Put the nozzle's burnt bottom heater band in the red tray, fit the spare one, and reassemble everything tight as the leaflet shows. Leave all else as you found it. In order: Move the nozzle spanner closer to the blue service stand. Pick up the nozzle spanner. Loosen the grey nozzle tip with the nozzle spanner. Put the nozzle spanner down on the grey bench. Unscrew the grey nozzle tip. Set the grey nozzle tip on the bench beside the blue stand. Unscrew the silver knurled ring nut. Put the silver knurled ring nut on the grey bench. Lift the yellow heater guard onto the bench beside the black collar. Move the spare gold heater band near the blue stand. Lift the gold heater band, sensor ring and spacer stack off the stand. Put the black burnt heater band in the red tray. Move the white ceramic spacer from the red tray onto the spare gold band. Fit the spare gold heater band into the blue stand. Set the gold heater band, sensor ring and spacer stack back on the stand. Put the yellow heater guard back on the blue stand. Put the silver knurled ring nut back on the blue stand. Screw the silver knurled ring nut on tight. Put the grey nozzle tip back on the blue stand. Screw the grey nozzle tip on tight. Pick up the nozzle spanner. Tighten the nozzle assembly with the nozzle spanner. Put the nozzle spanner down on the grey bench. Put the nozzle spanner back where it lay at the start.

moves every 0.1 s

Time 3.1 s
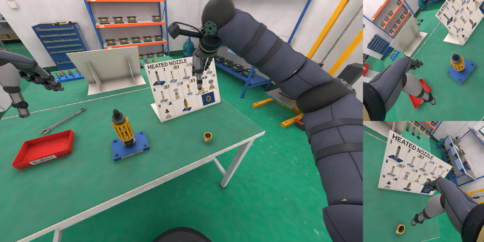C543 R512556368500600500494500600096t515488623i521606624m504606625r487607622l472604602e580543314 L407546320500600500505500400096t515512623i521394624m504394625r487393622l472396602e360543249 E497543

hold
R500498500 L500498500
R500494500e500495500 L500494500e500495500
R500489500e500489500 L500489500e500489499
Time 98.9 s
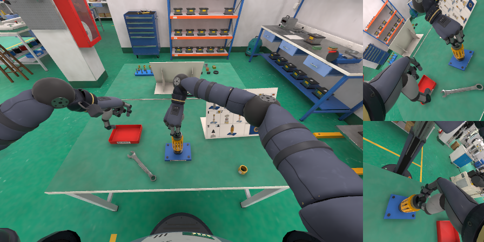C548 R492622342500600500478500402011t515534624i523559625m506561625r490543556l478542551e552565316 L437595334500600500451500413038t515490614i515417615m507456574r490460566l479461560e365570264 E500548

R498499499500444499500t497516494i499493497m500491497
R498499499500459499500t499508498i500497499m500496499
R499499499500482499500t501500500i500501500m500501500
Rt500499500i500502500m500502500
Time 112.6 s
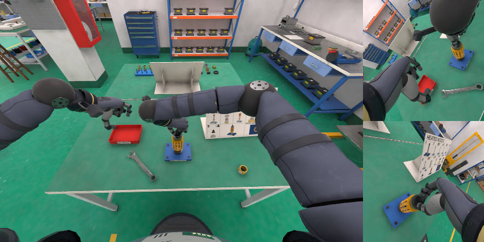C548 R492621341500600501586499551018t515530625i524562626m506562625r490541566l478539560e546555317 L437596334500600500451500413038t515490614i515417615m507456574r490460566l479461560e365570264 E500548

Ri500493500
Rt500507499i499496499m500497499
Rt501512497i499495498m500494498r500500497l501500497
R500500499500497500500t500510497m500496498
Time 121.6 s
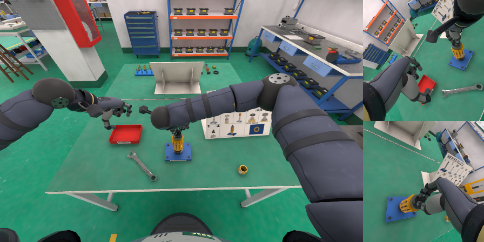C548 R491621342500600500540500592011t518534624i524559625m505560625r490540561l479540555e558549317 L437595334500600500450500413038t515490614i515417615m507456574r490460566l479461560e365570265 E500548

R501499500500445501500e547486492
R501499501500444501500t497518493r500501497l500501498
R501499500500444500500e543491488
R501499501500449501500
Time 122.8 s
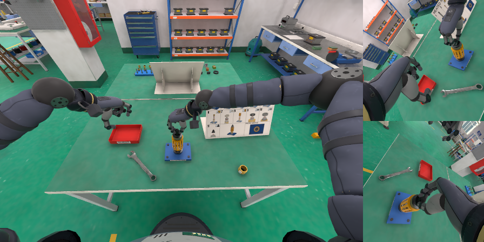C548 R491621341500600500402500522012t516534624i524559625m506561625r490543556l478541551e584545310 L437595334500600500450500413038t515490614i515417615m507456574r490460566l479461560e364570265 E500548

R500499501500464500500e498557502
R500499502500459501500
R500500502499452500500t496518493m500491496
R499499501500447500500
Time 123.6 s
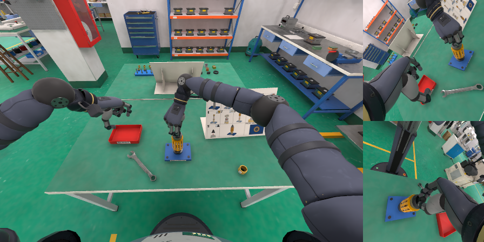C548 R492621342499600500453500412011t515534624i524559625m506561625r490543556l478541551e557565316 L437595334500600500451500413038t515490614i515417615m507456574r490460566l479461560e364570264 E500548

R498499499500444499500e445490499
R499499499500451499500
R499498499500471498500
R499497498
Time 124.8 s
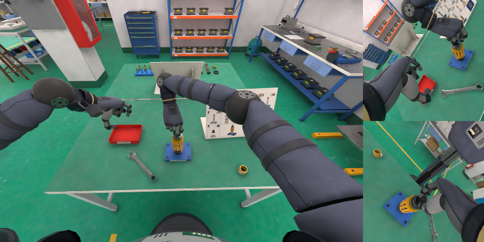C548 R492619341500600499528499404012t513534624i524558624m506562625r490543556l478541551e539561316 L437595334500600500451500413038t515490614i515417615m507456574r490460566l479461560e365570264 E500548

hold
hold
hold
R500493500t502512497
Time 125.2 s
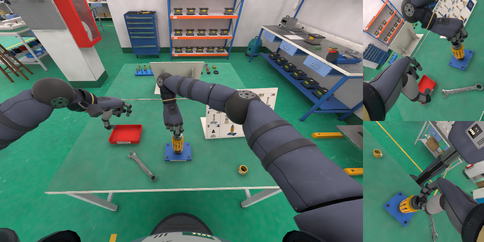C548 R492619341500600499528499404012t513534624i524558624m506562625r490543556l478541551e539561316 L437595334500600500451500413038t515490614i515417615m507456574r490460566l479461560e365570264 E500548

R500487500
R500485499500501500500
R500487497500502500500t501514495i499497499m499490495
R501491493500505500500t501516495i499496499m499489495
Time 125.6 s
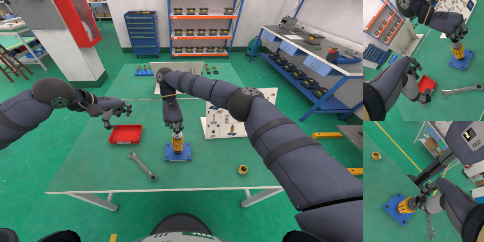C548 R492613341500600500526499403011t515534624i524559625m506562625r490543556l478541551e541559316 L437595334500600500450500413038t515490614i515417615m507456574r490460566l479461560e365570264 E500548

R502495488500509500500t501517493i499494498m499488494
R504498482500513500500e528499502
R504499477500516500500
R505499474499519500500t500517494
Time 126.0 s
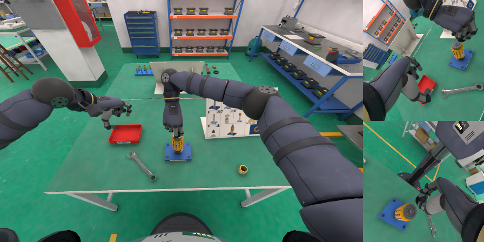C548 R493612332501600500506500400011t515535624i524558624m505562625r490543556l478541551e551558317 L437595334500600500450500413038t515490614i515417615m507456574r490460566l479461560e365570264 E500548

R504500473499519501500
R504500473499519501500
R504500474500520500500
R505500474500520500500e534501494
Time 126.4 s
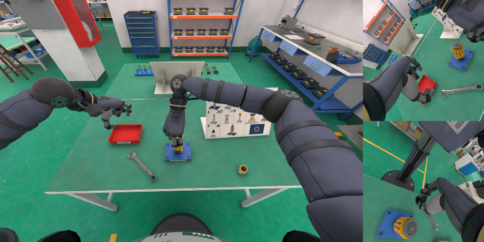C548 R494613321501600500477500403011t515534624i524558624m505561624r490543556l478541551e566561316 L437595334500600500450500413038t515490614i515417615m507456574r490460566l479461560e365570264 E500548

R504502474499519501500e532501493
R504509478499518501500
R503519482499516500500
R502532489500514500500
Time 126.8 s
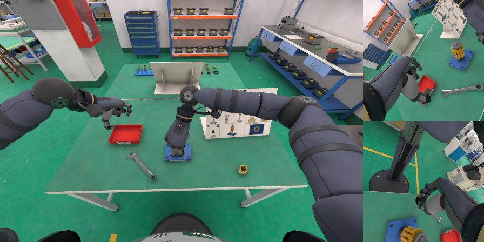C548 R496618312500600499453499412011t515534624i524558624m505561624r490543556l478541551e577563313 L437595334500600500450500413038t515490614i515417615m507456574r490460566l479461560e365570265 E500548

R501543494500512500500e511521493
R501550497500511500500e507524493
R500553500500510501500e503526493
R500555500500510501500e501528492
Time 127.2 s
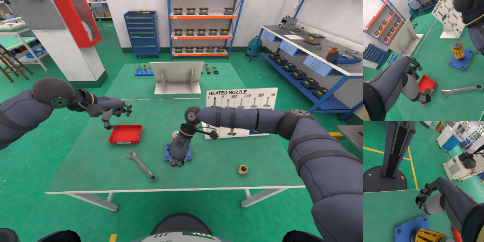C548 R496640312500600499440499420011t515534624i524558624m505561624r490543556l478541551e580574310 L437595334500600500451500413038t515490614i515417615m507456574r490460566l479461560e365570264 E500548

R500554500500510500500e499527492
R501547499500508500500e499524492
R500539500501507501500e499520493
R500528500501505501500
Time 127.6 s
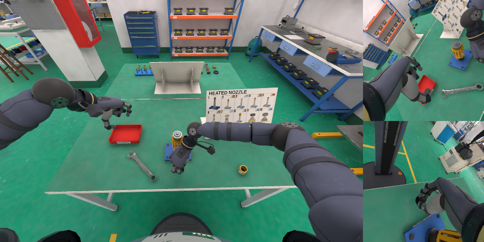C548 R496659311500600499431499428011t515534624i524558624m505561624r490543556l478541551e580584307 L437595334500600500451500413038t515490614i515417615m507456574r490460566l479461560e365570264 E500548

R500519500
R500513500500501500500
R500512499
R500511500
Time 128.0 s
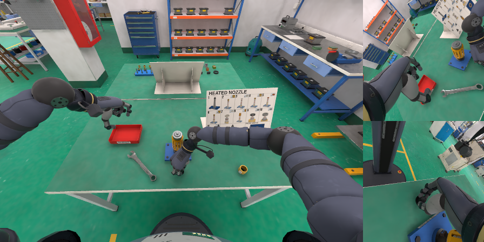C548 R496665311500600499429499429011t515534624i524558624m505561624r490543556l478541551e579588305 L437595334500600500451500413038t515490614i515417615m507456574r490460566l479461560e365570264 E500548

R500510500t499512496i499496499m500491496
R500506500t500504499i500499500m500497499
Rt500499500i500501500m500501500
Rt500498500i500502500m500502500
Rt500497500i500504500m500503500
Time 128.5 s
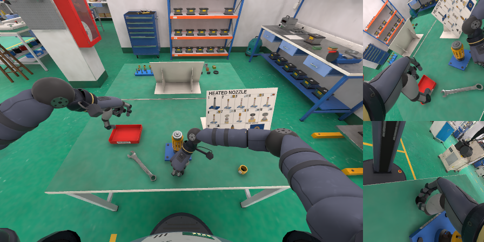C548 R496668312499600499430499429015t515532624i524560625m505563625r490543556l478541551e578589305 L437595334500600500450500413038t515490614i515417615m507456574r490460566l479461560e365570265 E500548

Rt500497500i500505500m500504500
Rt500491500i500509500m500508500r500498504l501499504
Ri500508500m501506500l500499503
Rr500498507l501498506
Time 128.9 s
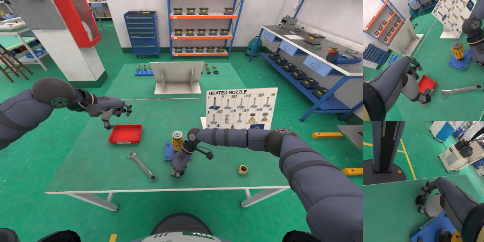C548 R496668311500600499430499429032t515524624i524569625m506571625r490541559l478540554e578589305 L437595334500600500450500413038t515490614i515417615m507456574r490460566l479461560e365570265 E500548

Rr500500504l500499503
Ri499501501r500500504l500500503
Rl500500502
Rr500500502
Rm500500501r500500502
Rl501500501
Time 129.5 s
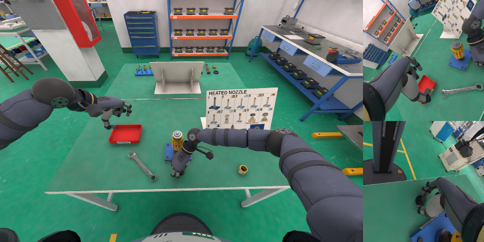C548 R496668312500600499430499429034t515522624i523571626m506571625r490541565l478539559e578589305 L437595334500600500450500413038t515490614i515417615m507456574r490460566l479461560e365570265 E500548

R500498500r500499501
R500486500
R500472500500502500500
R500465500500506500500e514479504
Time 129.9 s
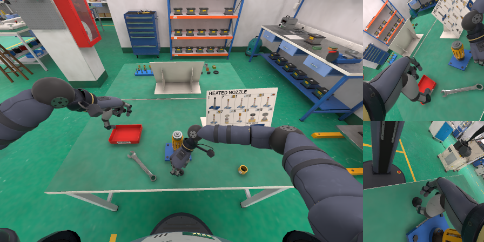C548 R496660311499600499428499431034t515522624i523571626m506571626r490540566l479539559e580587305 L437595334500600500450500413038t515490614i515417615m507456574r490460566l479461560e365570264 E500548

R501464499500511500500t500496501i500504500m500504500e516477503
R501465500500516500500t500488501i500512500m500512500
R500467500500519500500t500489500
R500468500500519500500
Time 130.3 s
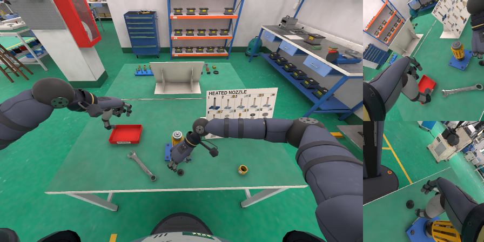C548 R496645311500600500414499450055t515512625i523582626m506582626r490540566l479539559e587578306 L437595334500600500450500413038t515490614i515417615m507456574r490460566l479461560e365570264 E500548

R500468500500519500500
R500469500499519500500
R500469499499519500500e514476498
R500468500500519500500
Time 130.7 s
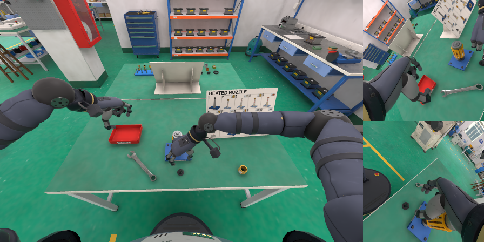C548 R496632311499600500403499476057t515511624i523583626m506583626r490540566l479539559e594569304 L437595334500600500450500413038t515490614i515417615m507456574r490460566l479461560e365570264 E500548

R500468500500520500500
R500470500500520500500
R500472500500519500500
R499477502500519500500
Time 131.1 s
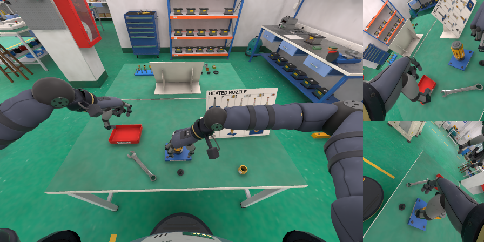C548 R496619312499600500400499504057t515511624i523583626m506583626r490540566l479539559e598560303 L437595334500600500451500413038t515490614i515417615m507456574r490460566l479461560e365570265 E500548

R499484504499520500500
R499491506499520500500
R499496507500519500500
R499499507500519500500
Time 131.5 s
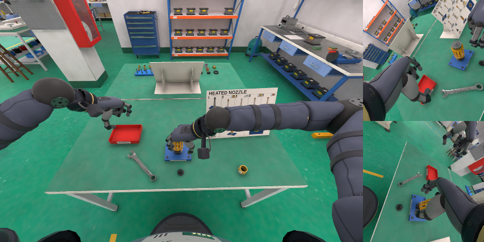C548 R495616314499600500405499533057t515511624i523583626m506583626r490540566l479539559e599558303 L437595334500600500451500413038t515490614i515417615m507456574r490460566l479461560e365570264 E500548

R499500507500519500500
R499500507500519500500
R499500508500520500500
R499500508500520500500e492503505
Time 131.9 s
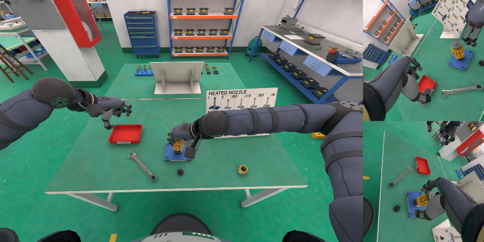C548 R495616318499600500419499558057t515511624i523583626m506583626r490540566l479539559e597561304 L437595334500600500450500413038t515490614i515417615m507456574r490460566l479461560e365570265 E500548

R498500507500519500500
R499500507500519499500
R499500507500519499500
R499499508501519500500
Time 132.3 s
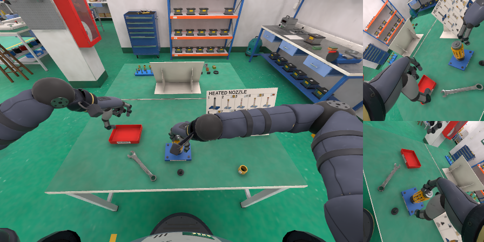C548 R495616321500600500438500579057t515511624i523583626m506583626r490540566l479539559e592563307 L437595334500600500450500413038t515490614i515417615m507456574r490460566l479461560e365570264 E500548

R498500508501519500500
R499501508500519500500
R499500508500519500500e483502507
R499500508500519500500e481501507
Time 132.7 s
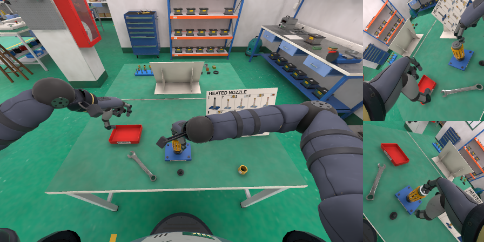C548 R494616325499600501463499593057t515511624i523583626m506583626r490540566l479539559e586565309 L437596334500600500451500413038t515490614i515417615m507456574r490460566l479461560e365570264 E500548

R498500507500519499500e480501508
R499500507500520499500
R499499507500520500500
R499500508500519500500
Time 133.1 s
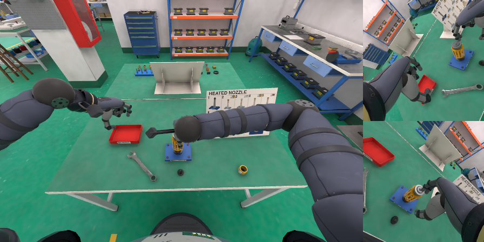C548 R494616328499600500492500600057t515511624i523583626m506583626r490540566l479539559e578566312 L437596334500600500451500413038t515490614i515417615m507456574r490460566l479461560e365570264 E500548

R499500508500519500500
R499500508500519499500
R498500507500519499500e480500505
R498500507500519500500e481489506
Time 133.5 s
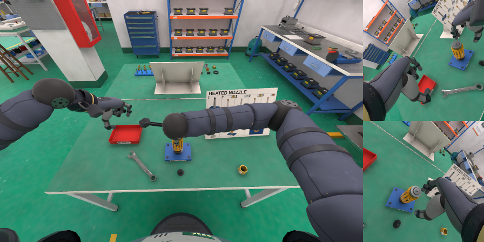C548 R493616331500600500520500598057t515511624i523583626m506583626r490540566l479539559e570568314 L437596334500600500451500413038t515490614i515417615m507456574r490460566l479461560e365570264 E500548

R499500508500519500500e480482506
R499500508500519500500e481477506
R499500508500519500500e481476505
R499499508500519500500e480477503 Le500499500
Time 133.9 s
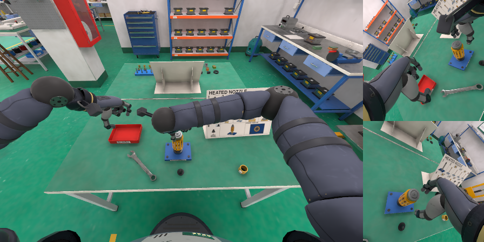C548 R493615334500600500543500590057t515511624i523583626m506583626r490540566l479539559e562558317 L437595334500600500451500413038t515490614i515417615m507456574r490460566l479461560e365570265 E500548

R499499507500519499500e480478503
R499499507500519499500e479478501
R499500507500519500500e479480500
R499500508500519500500e481485499
